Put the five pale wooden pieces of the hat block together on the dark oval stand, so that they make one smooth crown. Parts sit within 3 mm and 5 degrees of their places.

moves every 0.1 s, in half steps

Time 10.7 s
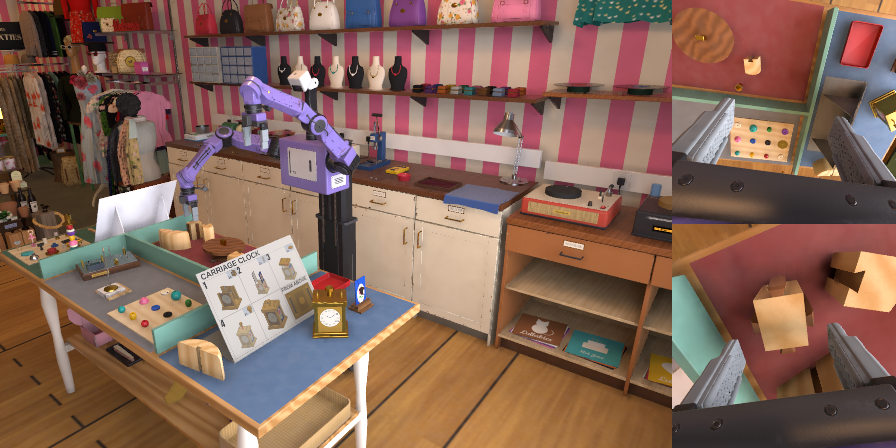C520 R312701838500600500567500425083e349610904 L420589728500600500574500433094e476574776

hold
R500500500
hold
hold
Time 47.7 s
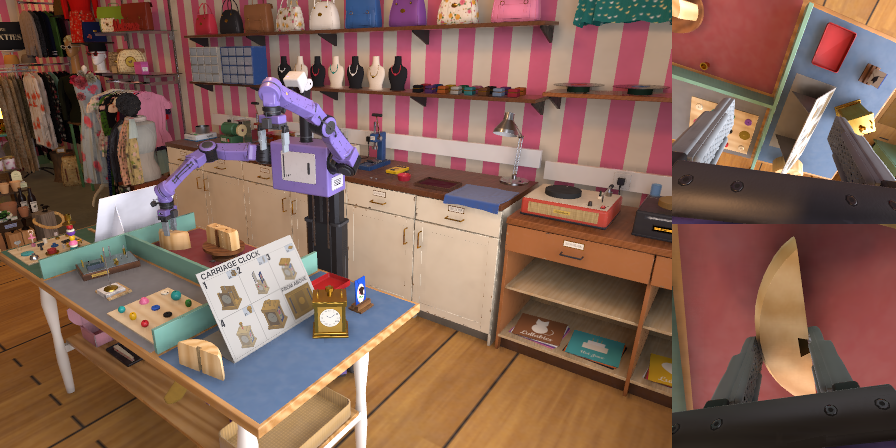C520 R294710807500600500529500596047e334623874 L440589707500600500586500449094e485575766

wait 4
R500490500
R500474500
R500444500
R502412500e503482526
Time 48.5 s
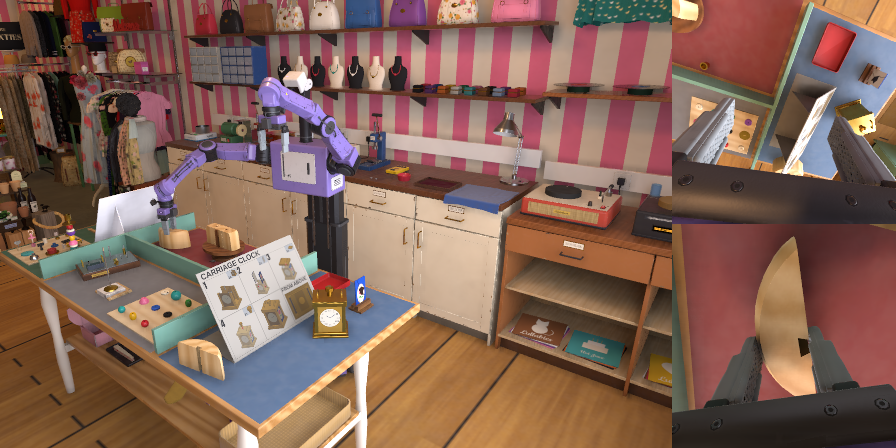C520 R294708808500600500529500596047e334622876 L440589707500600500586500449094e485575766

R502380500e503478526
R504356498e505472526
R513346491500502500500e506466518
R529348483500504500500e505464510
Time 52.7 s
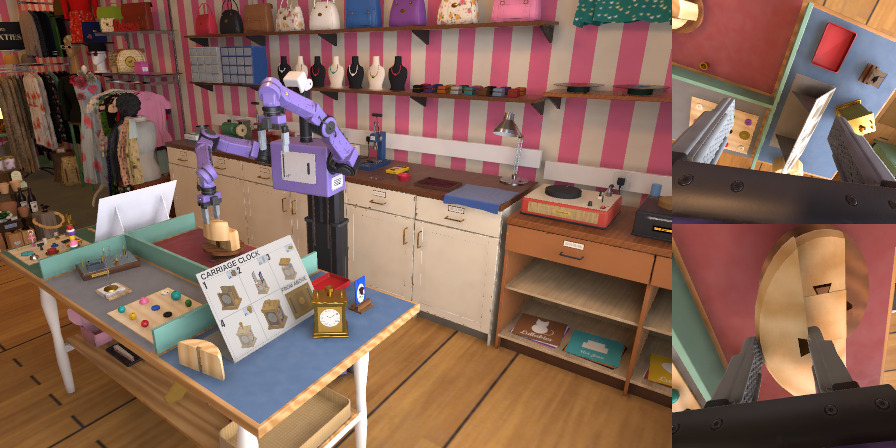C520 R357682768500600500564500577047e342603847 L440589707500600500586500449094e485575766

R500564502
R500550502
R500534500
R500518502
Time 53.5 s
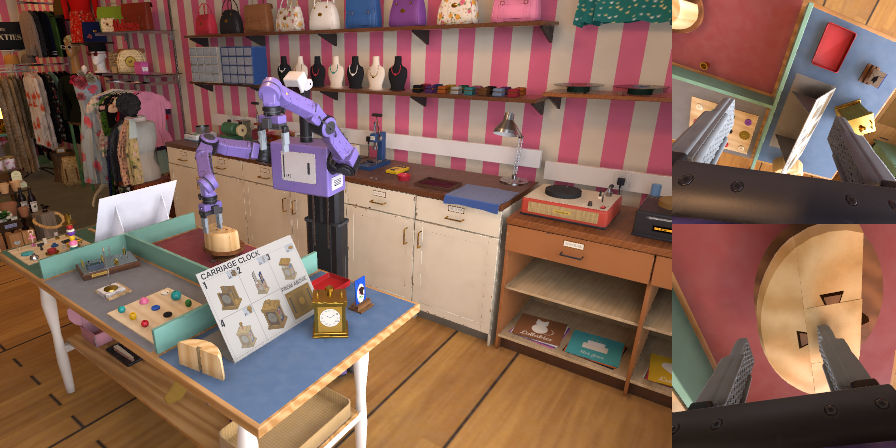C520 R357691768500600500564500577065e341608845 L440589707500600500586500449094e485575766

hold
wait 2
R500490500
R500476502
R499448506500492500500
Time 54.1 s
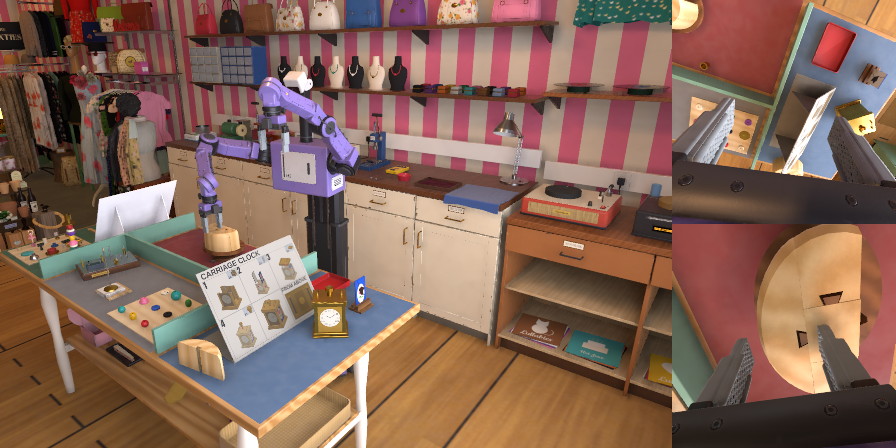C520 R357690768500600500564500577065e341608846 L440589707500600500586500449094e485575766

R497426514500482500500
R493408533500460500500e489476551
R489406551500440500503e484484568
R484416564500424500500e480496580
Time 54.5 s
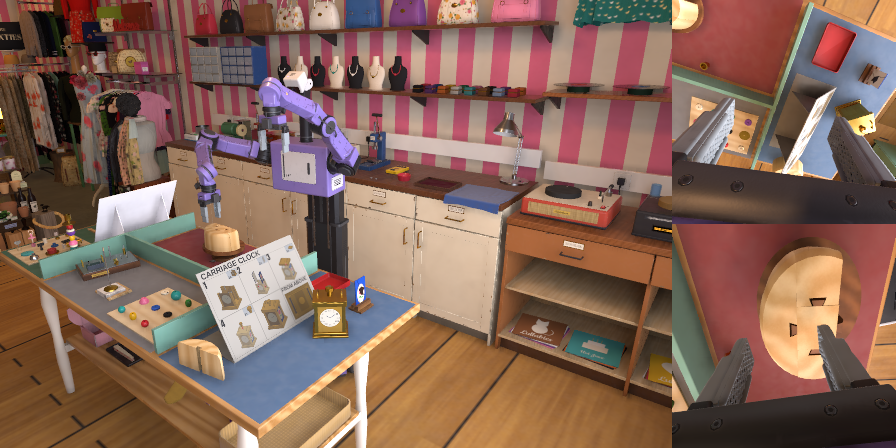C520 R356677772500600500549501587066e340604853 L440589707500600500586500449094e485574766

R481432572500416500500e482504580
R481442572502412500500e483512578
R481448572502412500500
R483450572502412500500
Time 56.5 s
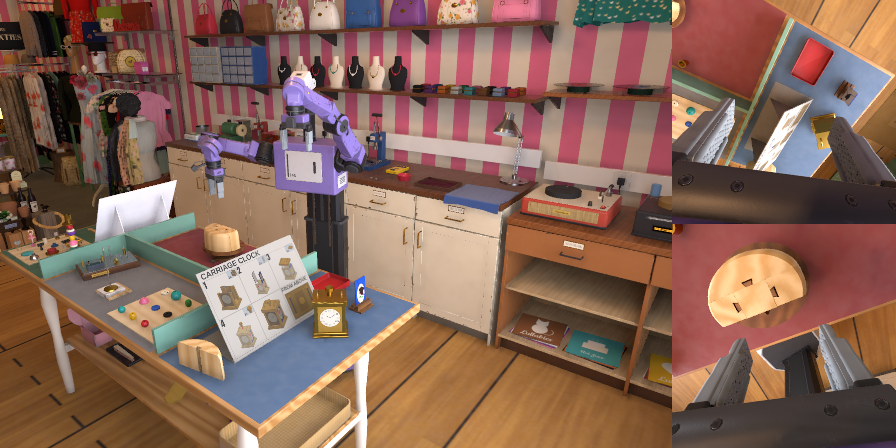C520 R360657789500600500437501577068e337609870 L461589710500600500592500460094e499575774

R504498500 L504498502 B474498571
L502498502 B472498578
B471498581
L502500502 B471498581
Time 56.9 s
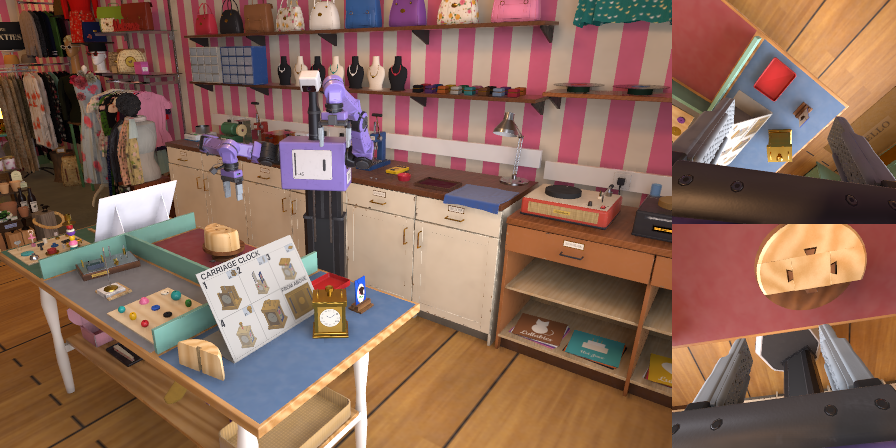C520 R385657776500600500420500559068e342609851 L502589724500600500599500483094e520575792

B471498581
B473498577
B475498570
B478499562
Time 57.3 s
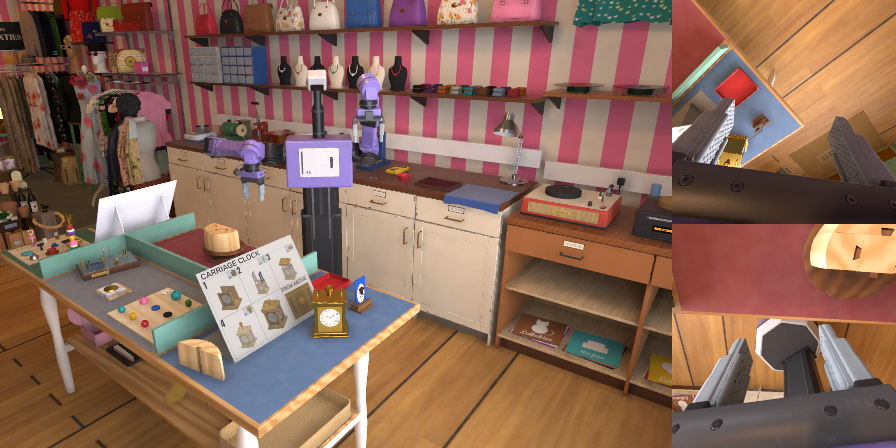C520 R406657771500600499410500543068e351608834 L531589742500600500600500502094e537574815

B481499552
L496500498 B486499541
B490499529
R496502498 L496500496 B495500514
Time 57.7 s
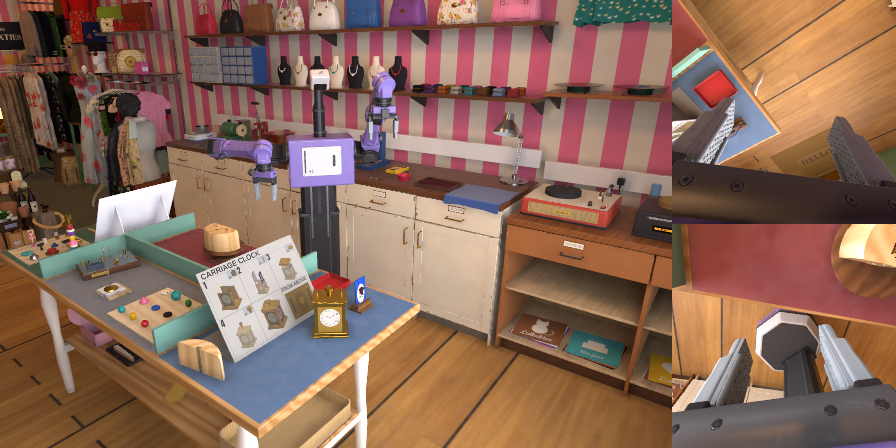C520 R420657770500600499405500531068e357608825 L547589757500600500599500515094e545574829

L493502495
hold
L496502496
hold
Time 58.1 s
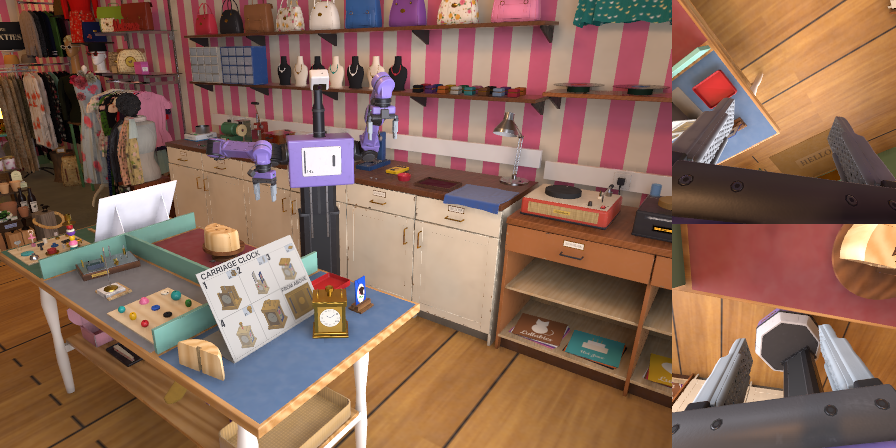C520 R419657769500600500405500531068e357609825 L546589756500600500599500515094e545575830

hold
hold
hold
R498500500
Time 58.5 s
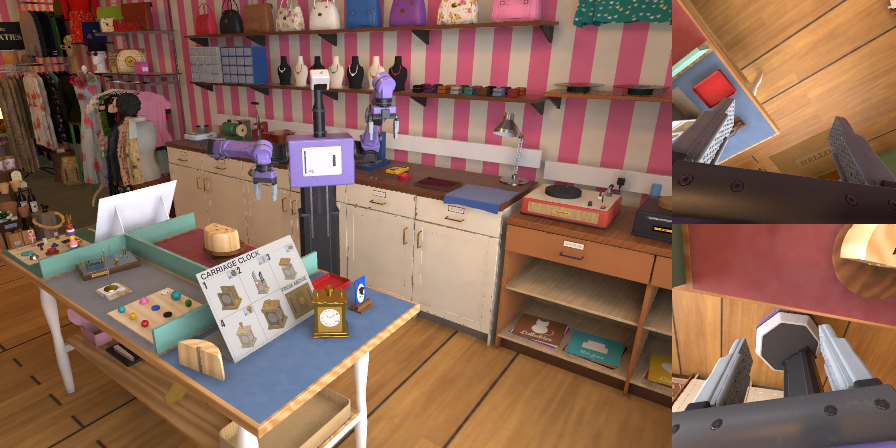C520 R420657770500600499405500531068e357609825 L547589756500600500599500515094e545575830

hold
hold
hold
B501500501
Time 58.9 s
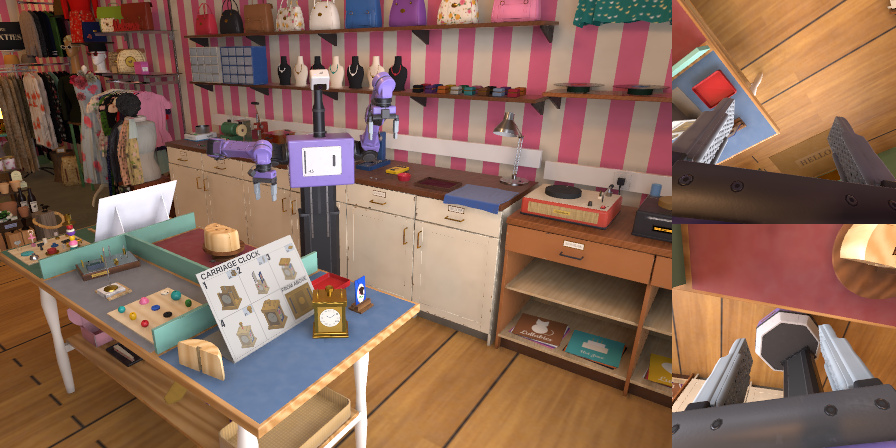C520 R420657770500600499405500531068e357609825 L547589756500600500599500515094e545575830

B505500505
B512500513
B521500524
R503502494 L505504493 B529501534
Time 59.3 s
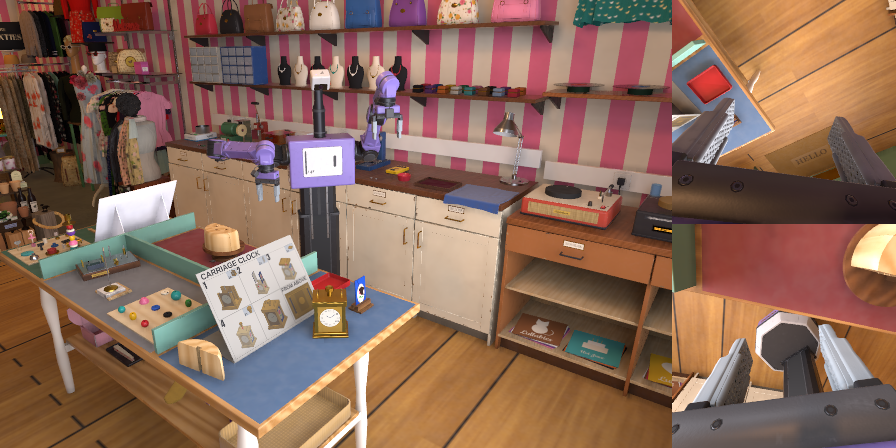C520 R425657763500600499404500527068e359609818 L552589755500600499598500519094e547575828

B537502543
R507502493 B545502550
L506502499 B551503555
B557503562
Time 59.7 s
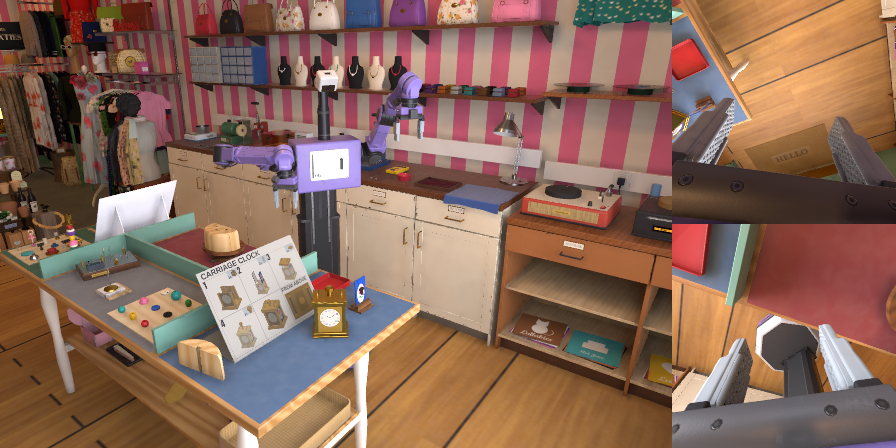C520 R449657738500600499401500513068e374609786 L576589749500600500594500533094e558574821

B562504568
B567504572
L506502499 B571505577
B574506580
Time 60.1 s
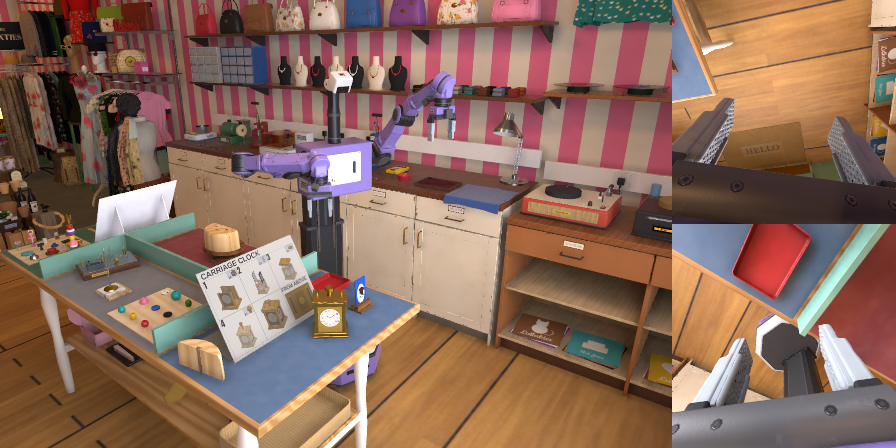C520 R487657709500600500400500492068e403609742 L609589746500600500586500552094e577574814

B576506583
L506500503 B577506582
R502498504 B577506582
B576506582
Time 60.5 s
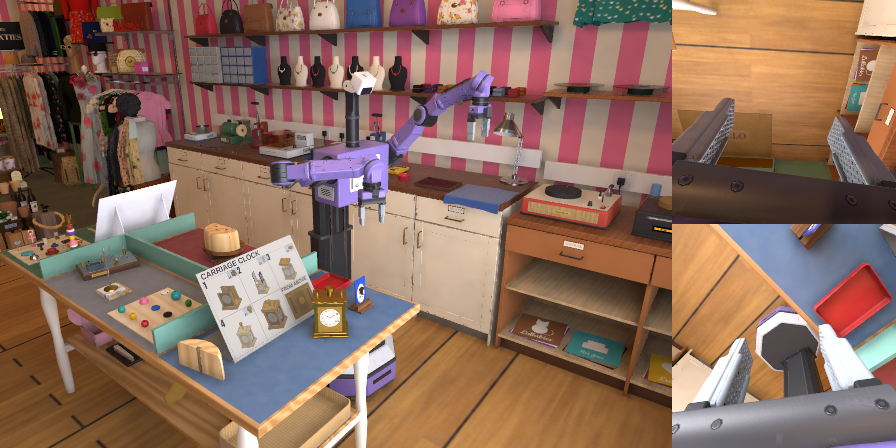C520 R538657687500600500405500469068e448609699 L648589752500600500571500570094e600574810

B574506580
B571505576
B568505573
B563505568
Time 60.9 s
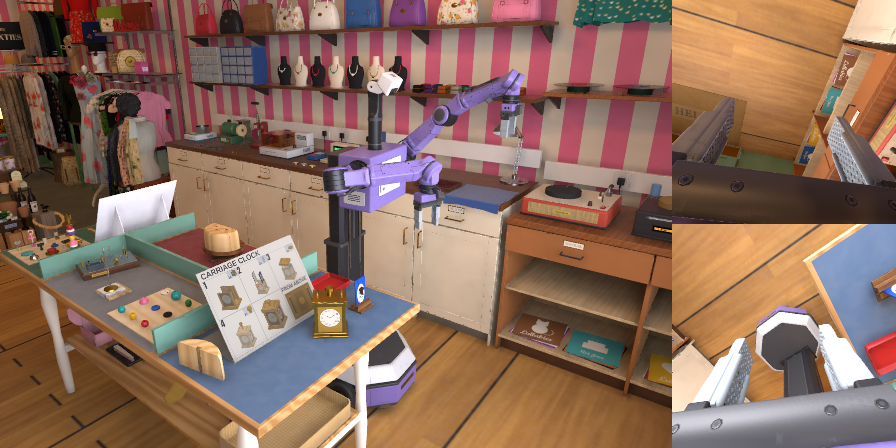C520 R587657677500600500414500449068e498609670 L681589765500600500554500584094e621574811

L496498502 B558504563
B552503554
B546503547
B538502541
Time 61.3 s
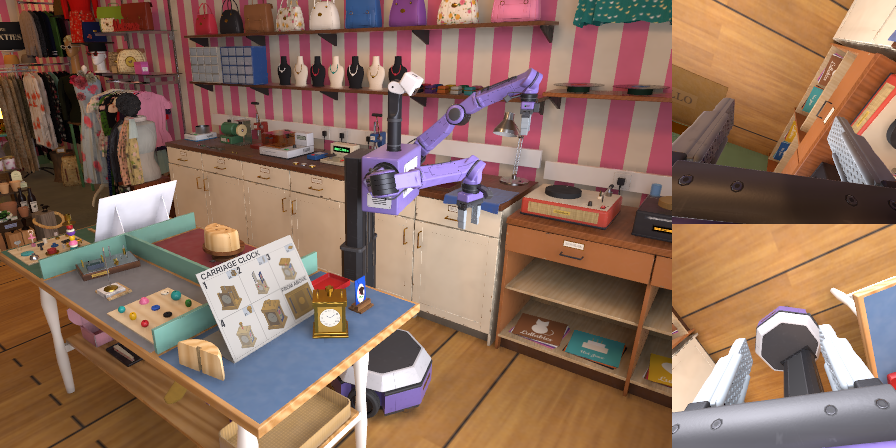C520 R624657677500600500423500436068e539609655 L703590778500600500540500591094e637574815

R494498501 B531502532
L494496501 B523501523
B514501515
R494498499 L494498497 B506501506
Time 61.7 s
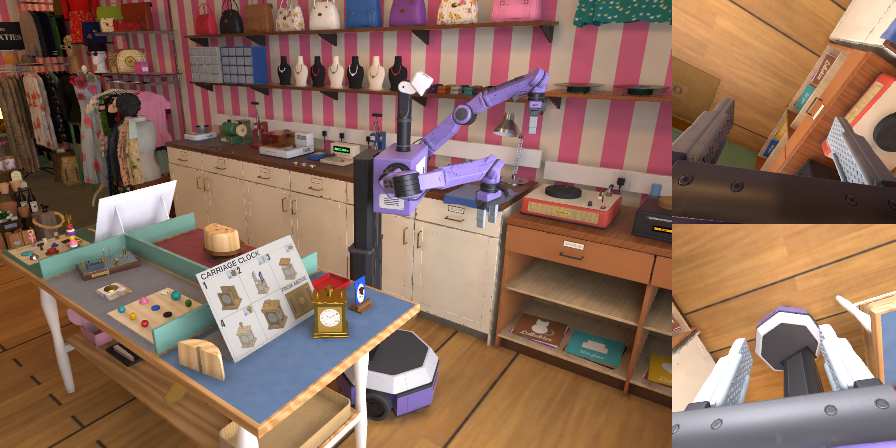C520 R638657679500600500427500432068e557609651 L711590783500600500535500594094e645574817

B503501501
B505501496
B509501491
L506502499 B514501485
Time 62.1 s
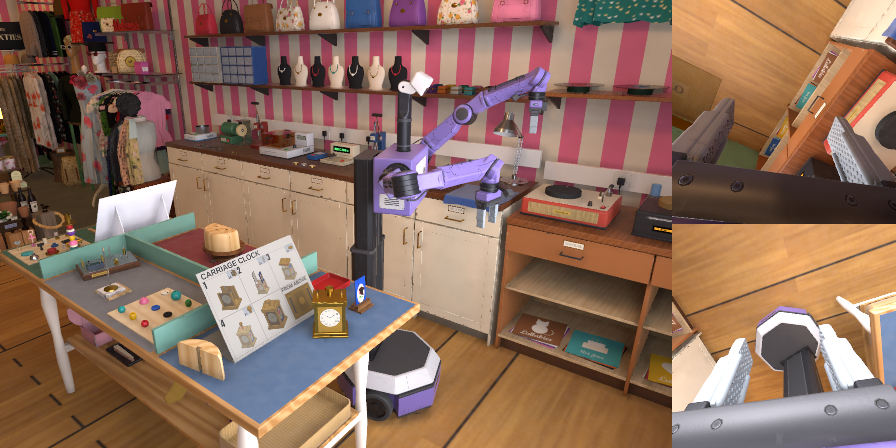C520 R637656677501600500426500433068e558609650 L711589782500600500536500593094e647575816

B518501478
R502502498 L504502496 B523500471
B527500465
B531500460
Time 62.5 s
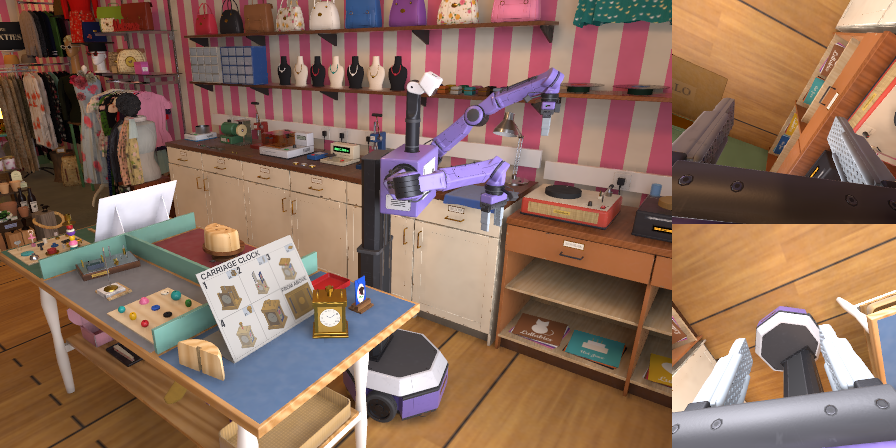C520 R639657668501600500422500438068e558609647 L721589767500600500542500591094e657575807

B534499454
L504502498 B539498448
R500502498 B543498444
R500502496 B546497442
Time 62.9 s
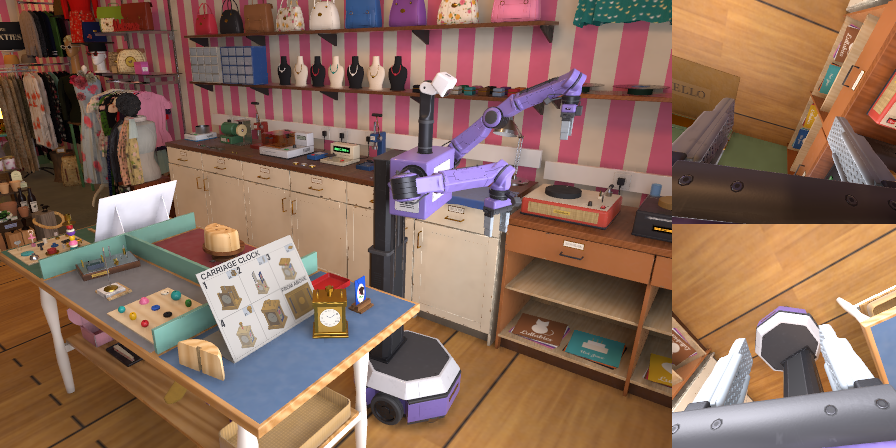C520 R639657653500600499414500448068e556609642 L732589741500600500553500585094e673575789

R500502496 B549497438
B553496435
L498498498 B557496433
B560495429
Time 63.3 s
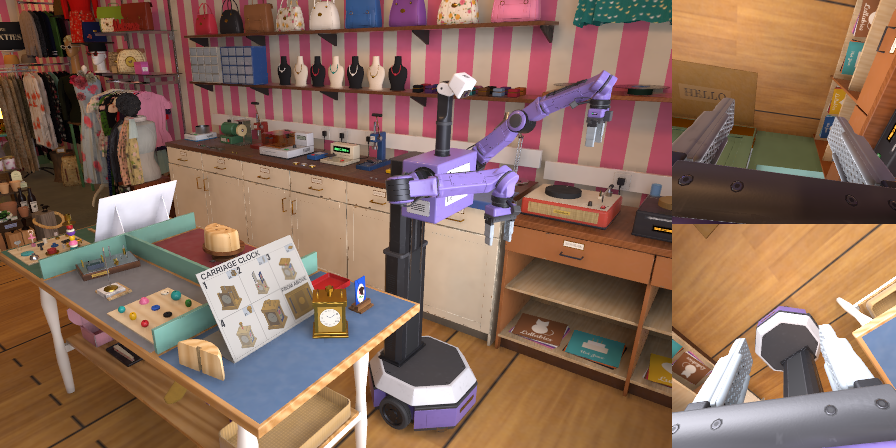C520 R635657635500600499408500462068e551609636 L740589708500600500566500576094e691575762

B562495428
B565494425
B568494424
B570494422
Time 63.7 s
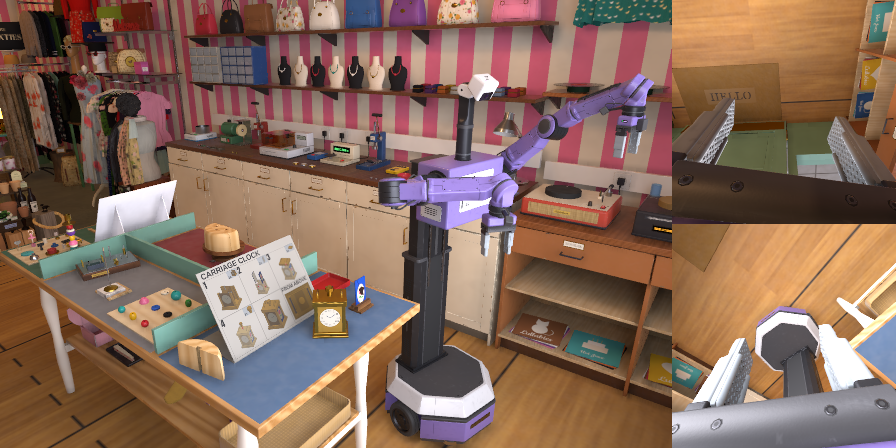C520 R624657609500600499401500485068e544609630 L743589654500600500581500558094e707575723

B572494422
R498500498 B574493419
B576493417
B577493417
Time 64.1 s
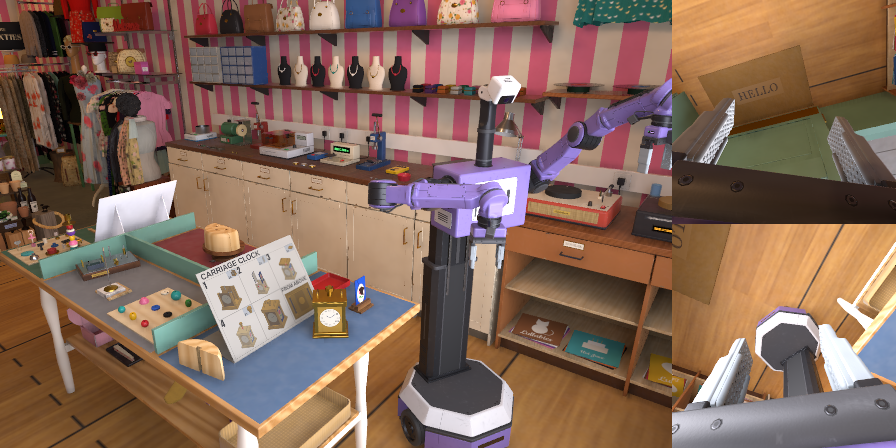C520 R608657585500600499400500508068e535609625 L735589601500600500593500537094e715575678

B578493417
B579493414
L496498500 B580492413
B581492412
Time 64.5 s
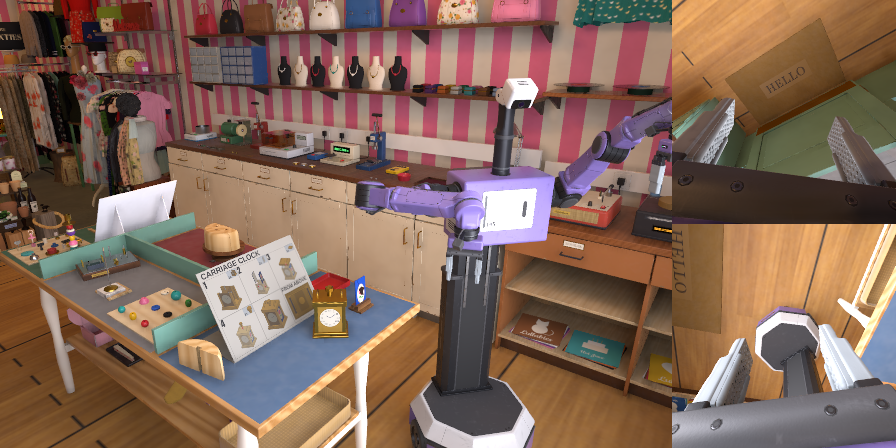C520 R585657564500600499406500533068e524609621 L712589548500600500599500513094e712575628

B582492412
B582493413
B581493413
B580492412
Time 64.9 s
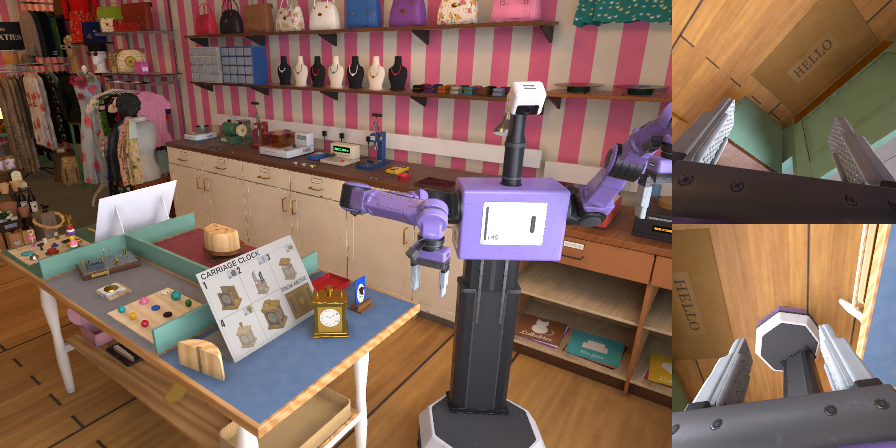C520 R561657550500600500415500553068e513609620 L681589507500600500600500491094e696575579

B580492412
B580493414
B579493417
B578493417
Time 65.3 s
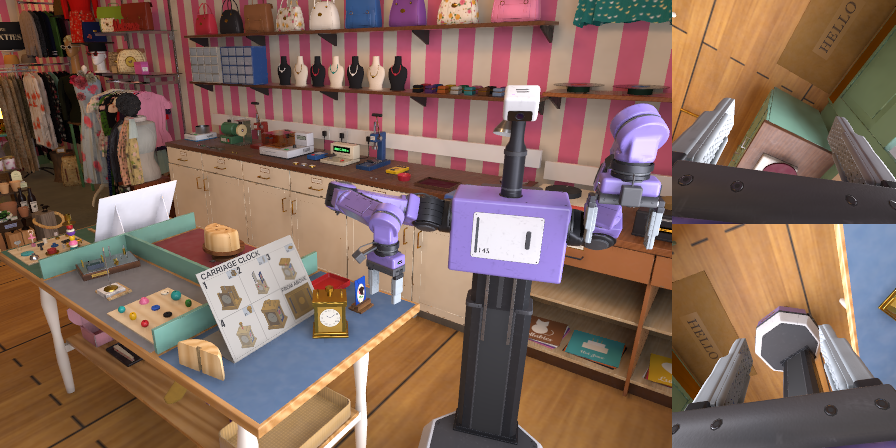C520 R526657543500600500434500575068e502609622 L629589467500600500593500463094e668575536

B576494419
B575494423
B573494423
B571495425
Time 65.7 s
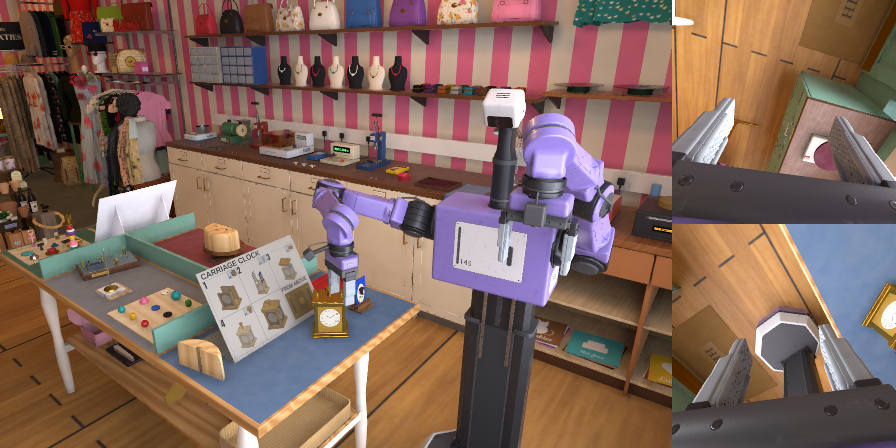C520 R500657543500600500451500587068e492609627 L585589447500600500583500444094e633575503

B568495429
B566496431
L502498502 B564496432
B561496436
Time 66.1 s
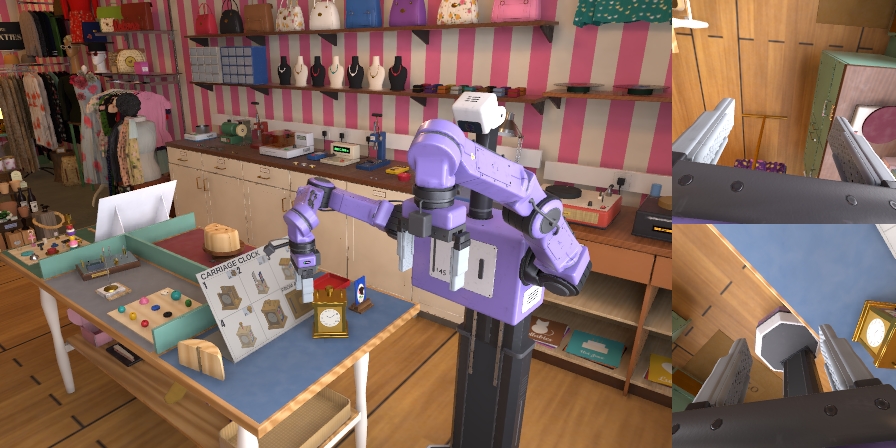C520 R472657550500600500472500596068e484609632 L532589437500600500568500426094e596575482

B558496438
B555497443
R502500502 B552497447
B549498450
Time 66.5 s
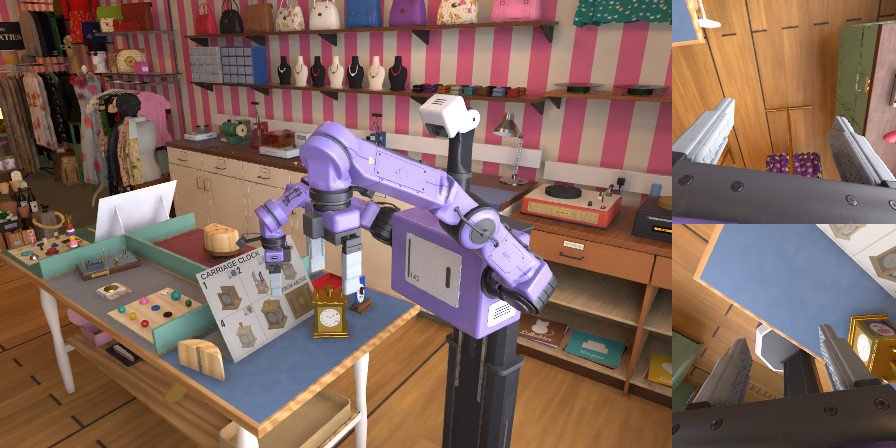C520 R453657559500600500490500599068e479609638 L492589437500600500554500416094e562575470

B545498453
B542499458
R502498500 B538499461
L504498502 B534499465
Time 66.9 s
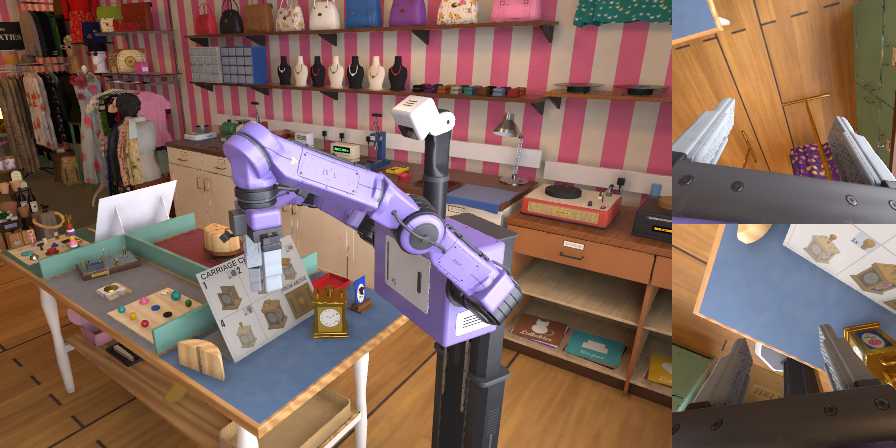C520 R441657566500600500501500600068e475609643 L466589441500600500544500410094e536575465

B530499468
B526500473
L504498500 B522500478
B518500481
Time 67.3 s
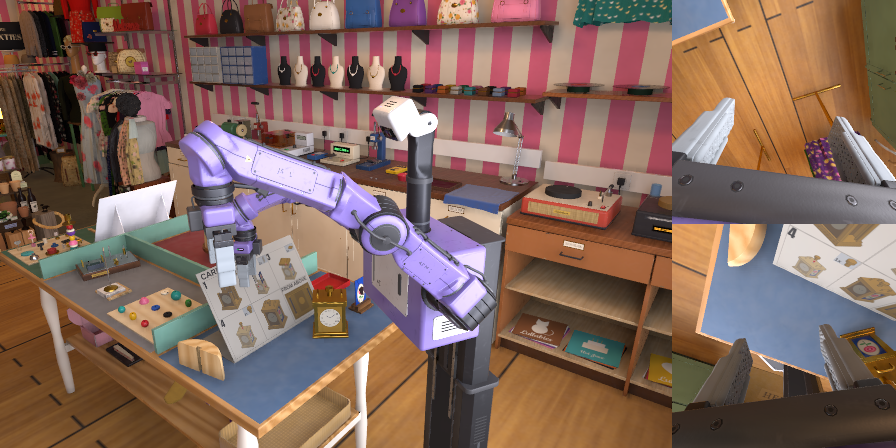C520 R432657573500600500509500600068e473609646 L448589446500600500537500407094e519575464

L504500498 B514500484
R502500498 B510500489
L504498500 B505500493
hold
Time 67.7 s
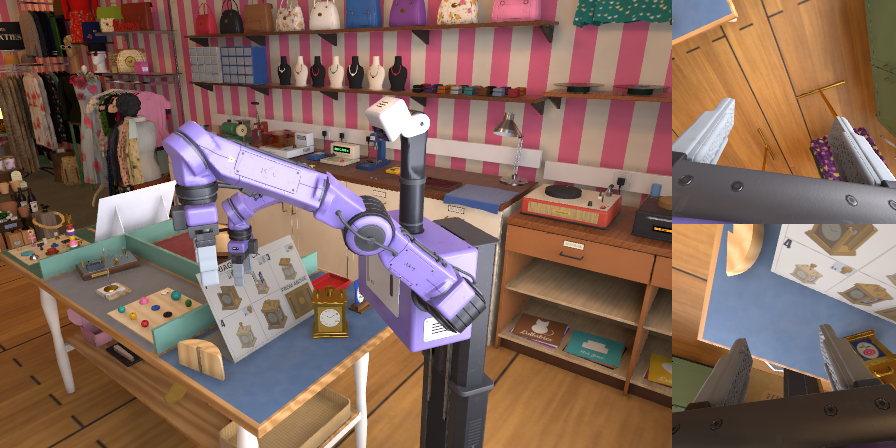C520 R429657575500600500512500599068e472609647 L440589447500600500534500406094e513575464

R502498500
hold
hold
hold
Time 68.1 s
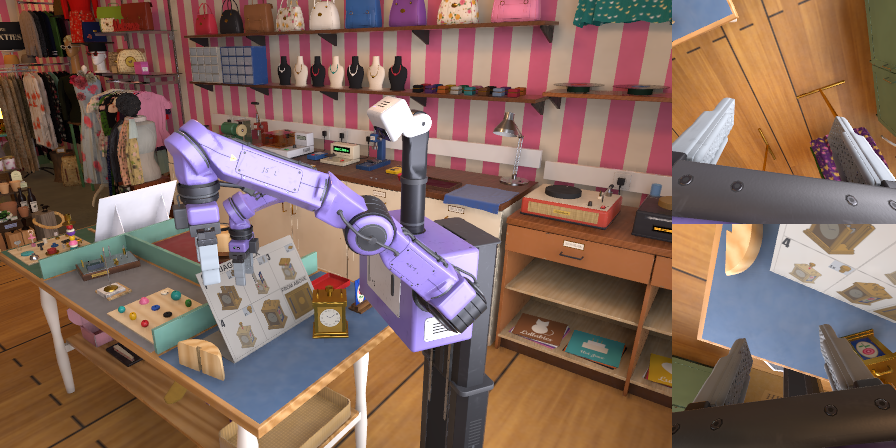C520 R430657575499600500512500599068e472609647 L441589448500600500533500406094e513575464

hold
hold
hold
R492504497500504500500
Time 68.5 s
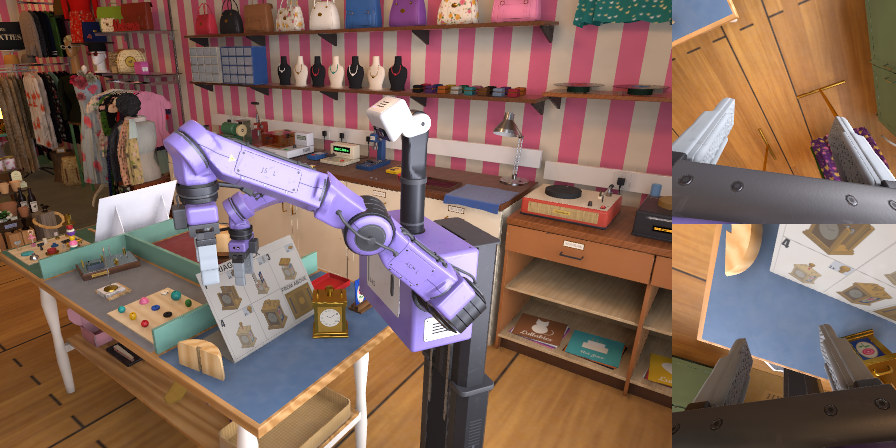C520 R429657575499600500512500599068e472609647 L441589448500600500533500406094e512575464

R479512492500508500500
R456526482500516500500
R435538472500524500500
R412554462500534500500
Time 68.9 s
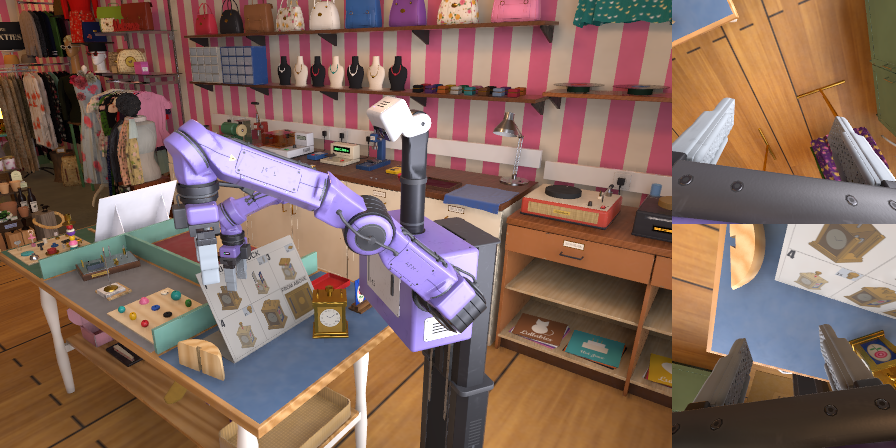C520 R422661572500600500522500598068e469608644 L441589448500600500533500406094e512575464

R397568456500540500500
R393586454500540500500
R402604459498536502500e444530425
R422622467498530502500e454546438
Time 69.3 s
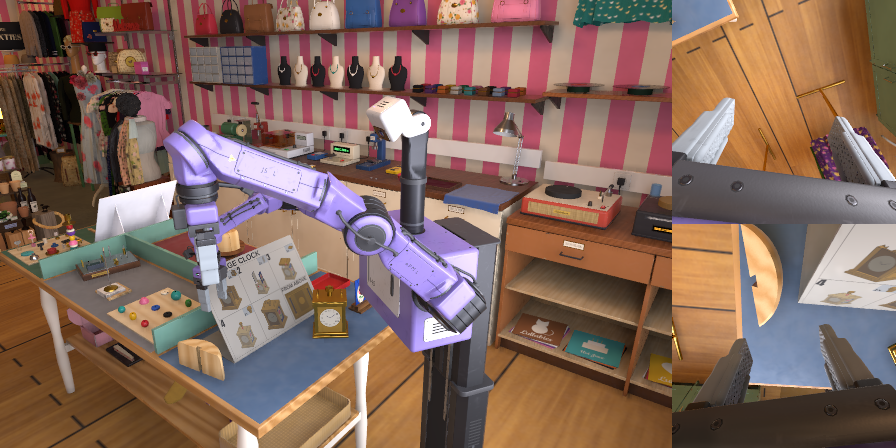C520 R406675565501600501542499591068e459608631 L441589448500600500533500406094e512575464

R446632477498522502500
R469630487
R485616495
R494588499
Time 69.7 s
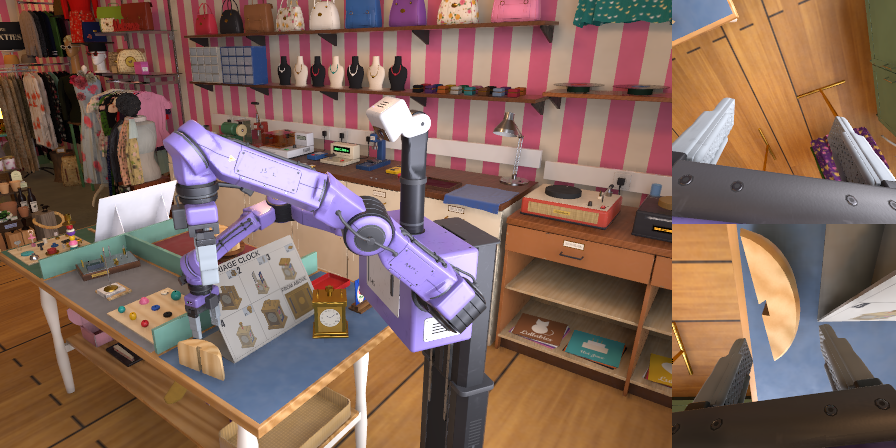C520 R400693563501600500549499587068e454616623 L441589448500600500533500406094e512575464

R498560500
R500532500
hold
hold
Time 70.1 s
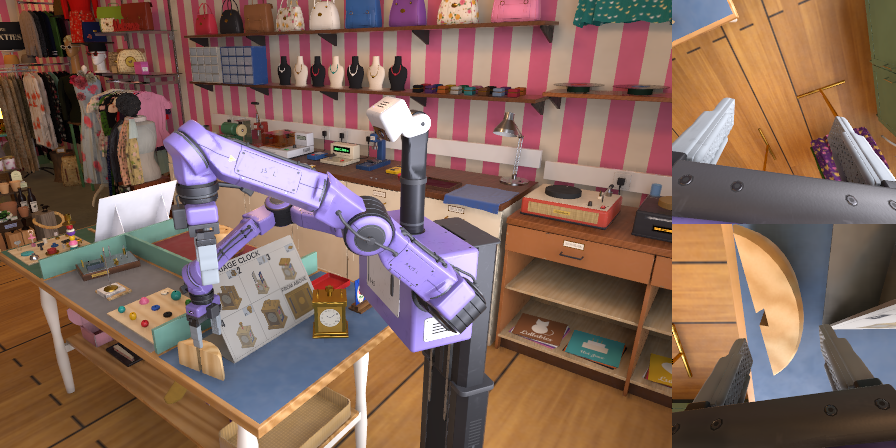C520 R400701563500600500549500587068e453619622 L441589448500600500533500406094e512575464

R500502500
hold
hold
R500508500
R498518500
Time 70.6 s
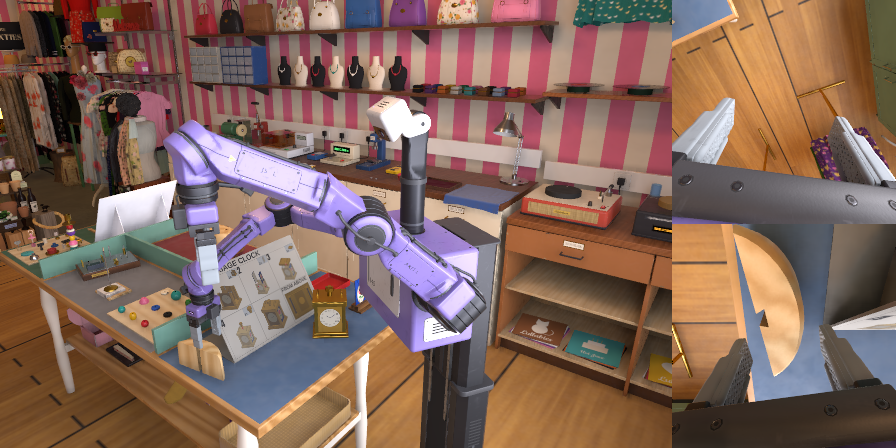C520 R400702563500600500549500587068e453619622 L441589448500600500533500406094e512575464

R498534500e495520494
R496542500e495524492
R498540500e495524492
R498532500
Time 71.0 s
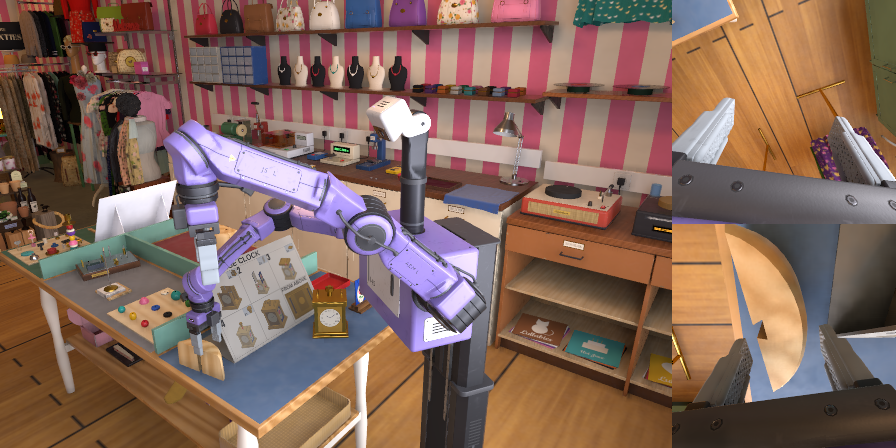C520 R400707563500600500549500587068e452622621 L441589448500600500533500406094e512575464

hold
hold
R500502500
hold
R500500500500500502460
